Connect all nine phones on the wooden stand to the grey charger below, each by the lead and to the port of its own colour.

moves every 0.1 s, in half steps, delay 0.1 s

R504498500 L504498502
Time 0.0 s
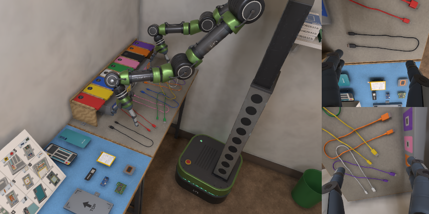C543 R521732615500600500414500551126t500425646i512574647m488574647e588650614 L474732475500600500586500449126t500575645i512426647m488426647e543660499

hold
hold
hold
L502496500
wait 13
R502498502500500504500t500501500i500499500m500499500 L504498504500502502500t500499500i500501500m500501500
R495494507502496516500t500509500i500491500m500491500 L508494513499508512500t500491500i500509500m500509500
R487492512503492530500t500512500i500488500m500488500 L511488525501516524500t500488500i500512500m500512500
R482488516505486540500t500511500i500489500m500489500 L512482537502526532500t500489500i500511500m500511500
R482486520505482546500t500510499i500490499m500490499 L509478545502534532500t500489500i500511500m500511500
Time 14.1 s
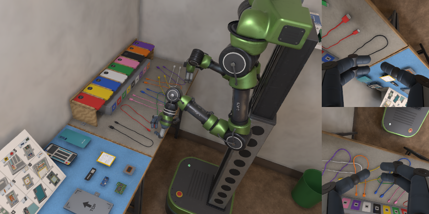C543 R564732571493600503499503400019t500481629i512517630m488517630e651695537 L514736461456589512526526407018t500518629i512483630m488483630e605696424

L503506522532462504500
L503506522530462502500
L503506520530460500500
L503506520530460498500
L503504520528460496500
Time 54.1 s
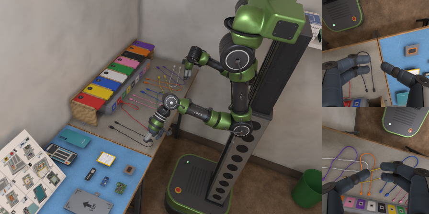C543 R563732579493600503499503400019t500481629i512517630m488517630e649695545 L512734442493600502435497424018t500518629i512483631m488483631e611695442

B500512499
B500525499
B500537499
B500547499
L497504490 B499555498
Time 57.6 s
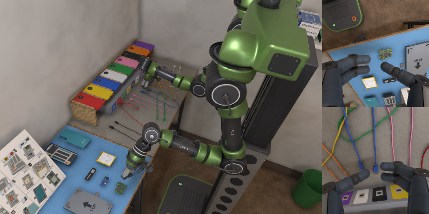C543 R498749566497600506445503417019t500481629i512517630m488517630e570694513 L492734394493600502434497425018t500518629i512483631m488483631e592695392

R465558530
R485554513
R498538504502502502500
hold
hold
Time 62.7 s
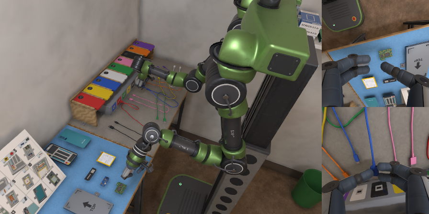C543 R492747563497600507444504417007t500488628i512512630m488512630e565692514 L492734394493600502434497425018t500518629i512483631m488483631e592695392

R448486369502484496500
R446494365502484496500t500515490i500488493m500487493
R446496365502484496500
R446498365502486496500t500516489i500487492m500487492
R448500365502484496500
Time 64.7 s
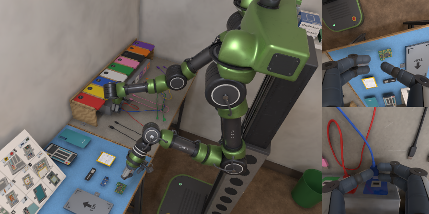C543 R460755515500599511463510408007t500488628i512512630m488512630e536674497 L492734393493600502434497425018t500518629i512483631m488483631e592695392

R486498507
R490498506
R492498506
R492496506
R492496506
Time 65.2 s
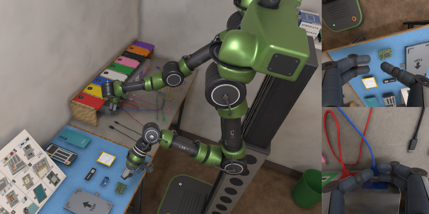C543 R457755516500599511463510408007t500488628i512512630m488512630e532670497 L492734393493600502434497425018t500518629i512483631m488483631e592695392

R490496506
R488496505
hold
hold
R492498506
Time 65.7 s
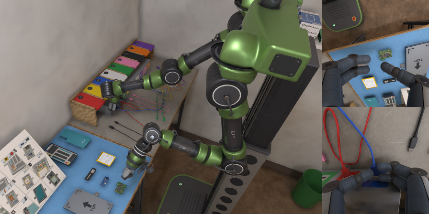C543 R457755517500599511463510408007t500488628i512512630m488512630e529667497 L492734393493600502434497425018t500518629i512483631m488483631e592695392

hold
hold
hold
hold
R498498502t500510494i500492496m500492496
R502498502t500501500i500499500m500499500
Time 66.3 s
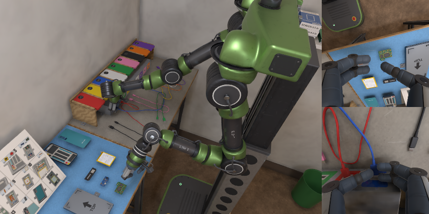C543 R457755517500599511463510408007t500488628i512511630m488511630e530668497 L492734393493600502434497425018t500518629i512483631m488483631e592695392

R504498500t500498500i500501500m500501500
R504498500500500502500t500497500i500503500m500503500
R510500498500494510500
R520500495499486520500
R528502491501480528500m500503501
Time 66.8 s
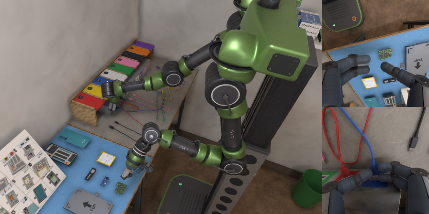C543 R457755517496599511465509407011t500485628i512514630m488513630e537676497 L492734394493600502434497425018t500518629i512483631m488483631e592695392

R535502490503478530500i500501500
R525500487501482524500i500501500
R509498486
R496498490t500499500i500501500
R490500494
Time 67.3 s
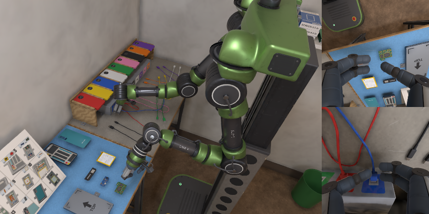C543 R461755514479597510475505403013t500485628i512515630m488515630e552687497 L493734393493600502434497425018t500518629i512483631m488483631e592695392

R488498497500500500500t500499501
R486496501498500498500
R484494503498500498500
R482494503
R478494503
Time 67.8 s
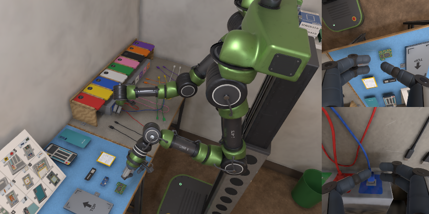C543 R460756514481598509475504403015t500484629i512515630m488515630e550686497 L493734393493600502434497425018t500518629i512483631m488483631e592695392

R476494503
R472494503500498502500
R470492503
hold
R470492505
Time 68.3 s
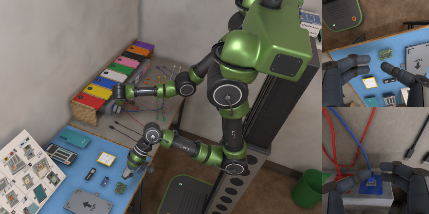C543 R460756514482598509474505404015t500483629i512515630m488515630e548684497 L493733393492600502434497425018t500518629i512483631m488483631e592695392

hold
hold
hold
R468490501
R468488501
Rt500501501
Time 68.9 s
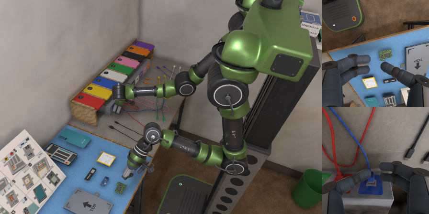C543 R460756514483598510474505404015t500483629i512515630m488515630e548684497 L493733393492600502434497425018t500518629i512483631m488483631e592695392

R468488501
hold
hold
R494498504
R508496504t500496501i500504500m500505500
R516480501t500495501
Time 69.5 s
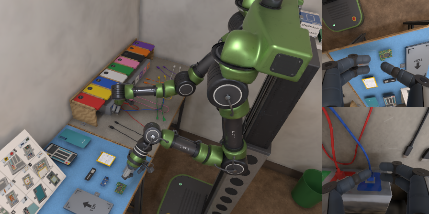C543 R459755513481598510474504404014t500484629i512516630m488515630e549685497 L493734393492600502434497425018t500518629i512483631m488483631e592695392

R526462499t500494501
R552450498500502498500t500495501
R578448506500508498500t500499500i500501500
R592460538498518498500
R591476576496526498500t500505499i500496500m500496500
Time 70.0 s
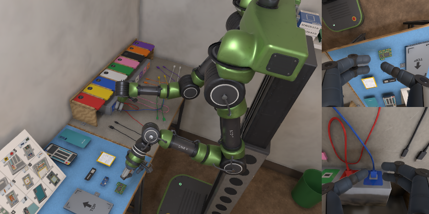C543 R467747514481598510473504404025t500478630i512520630m488520630e561691498 L492734393493600502434497425018t500518629i512483631m488483631e592695392

R585490606496534498500t500504498i500498499m500498499
R579496620496536496500t500510494i500493497m500493497
R577498622496538496500t500502499i500499500m500499500
R576498624496538496500t500508496i500494498m500494498
R578498624498538496500t500498503i500500502m500500502
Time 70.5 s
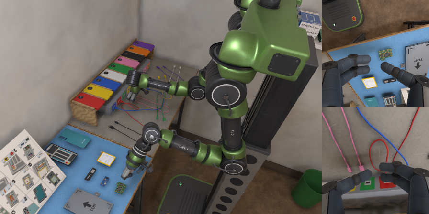C543 R484745536486598510451502413013t500485627i512515629m488515629e570695505 L492734394493600502434497425018t500518629i512483631m488483631e592695392

R576498626498538496500t500503499i500497499m500497499
R574498626498538496500t500496504i500502502m500502502
R572498625498538496500t500497502
R572498625498538496500
R572498625498538498500
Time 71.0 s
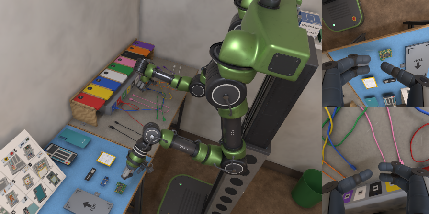C543 R499745562491599511429502429013t500484629i512514630m488515630e572695512 L492734394493600502434497425018t500518629i512483631m488483631e592695392

R572500625496538498500
R572500625496538498500
R572500625496536496500
R572498625498536496500
R572500625498538496500
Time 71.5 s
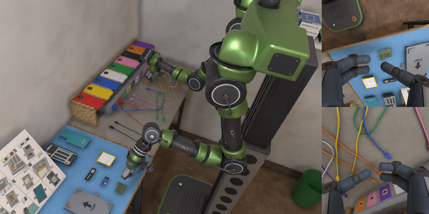C543 R514746588496599510413501450014t500484629i512515631m488515631e570692524 L492734394493600502434497425018t500518629i512483631m488483631e592695392

R572500625498538496500
R572502625498538496500
R571506621498536496500
R556530593498528498500
R537556560498518498500
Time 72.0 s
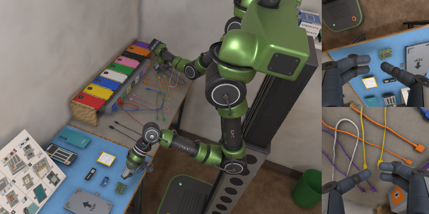C543 R529748616501600508403503477014t500484629i512515631m488515631e566684541 L492734394493600502434497425018t500518629i512483631m488483631e592695392

R521570529500510500500
R510566510
R504544500
hold
R500506498
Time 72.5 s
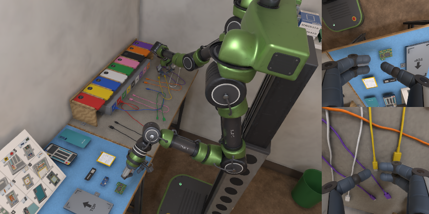C543 R532759620502600507402503481014t500484629i512515631m488515631e564680547 L492734394493600502434497425018t500518629i512483631m488483631e592695392

R500500498
hold
hold
R502506498500498498500
R502512498
R502516498
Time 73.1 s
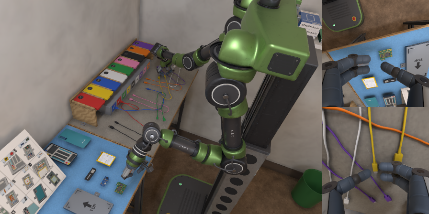C543 R532760620502600507402503481014t500484629i512515631m488515631e564679547 L492734394493600502434497425018t500518629i512483631m488483631e592695392

R500516500
R502512498
hold
hold
Rt500504500i500496500m500496500
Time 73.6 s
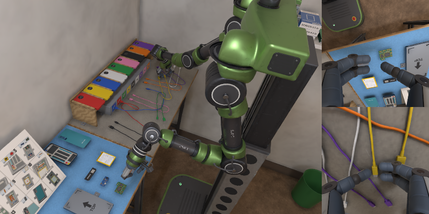C543 R532763620502600507402504480014t500484629i512515631m488515631e563678548 L492734394493600502434497425018t500518629i512483631m488483631e592695392

Rt500505500i500495500m500495500
Ri500495500m500495500
Rt500505500i500495500m500495500
Rt500499500i500501500m500495500
Rt500503498i500498499m500498499
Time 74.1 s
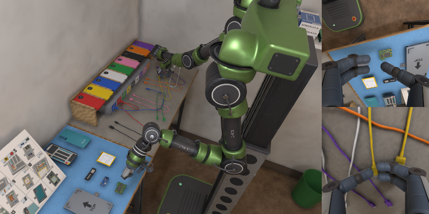C543 R532763620502600507402504480005t500488630i512510631m488510631e563678548 L492734394493600502434497425018t500518629i512483631m488483631e592695392

Rm500498498
R502500498t500504498i500497499m500498498
hold
Rt500503499m500497499
Ri500496498m500497498
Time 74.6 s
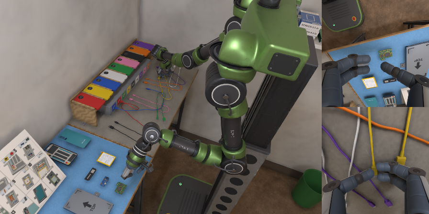C543 R532763620503600507402504480003t500490628i512510630m488510631e563678548 L492734394493600502434497425018t500518629i512483631m488483631e592695392

Rt500504498m500496498
hold
R502490498t500505498i500495498
R502472498
R502442498t500506496i500494497m500495497
R502412498t500507496m500494497
R498388492500496500500t500508495i500493496
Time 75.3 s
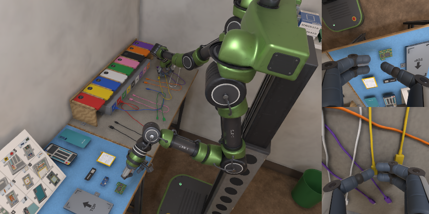C543 R532758620502600507402504480003t500489629i512509631m488509630e565680546 L492734394493600502434497425018t500518629i512483631m488483631e592695392

R495376482500492500500
R486386459500482500500t500509494m500493496
R475412429500470500500
R464440406500460500500t500510493i500492495
R459460392500454500500
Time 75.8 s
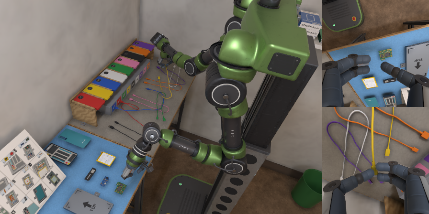C543 R529736613501600508405504469003t500489629i512509631m488509630e568687536 L492734394493600502434497425018t500518629i512483631m488483631e592695392

R459472388500452500500
R459482388500450500500t500512492i500491494m500491495
R459488388500452500500
R459492390498452500500
R459494390498452500500t500513491i500489494m500490495
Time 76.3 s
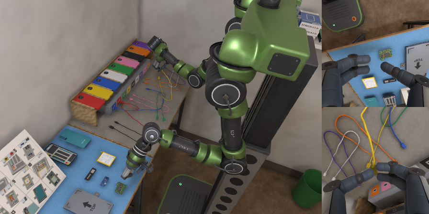C543 R520731590499600509421504439003t500490629i512509630m488509630e574694521 L492734394493600502434497425018t500518629i512483631m488483631e592695392

R457494390498450500500
R457496390500450500500t500514490i500489493m500490494
R459498390500452500500
R459500390498452502500t500515489i500488493m500489494
R459500390498452502500
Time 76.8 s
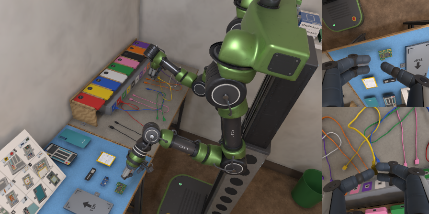C543 R510731565496600507450504414003t500490629i512509631m488509631e579697510 L492734394493600502434497425018t500518629i512483631m488483631e592695392

R461500394498452502500t500516488i500487492m500488493
R463502398500454500500
R472502419500464500500
R482500449t500517487i500486491m500487493
hold
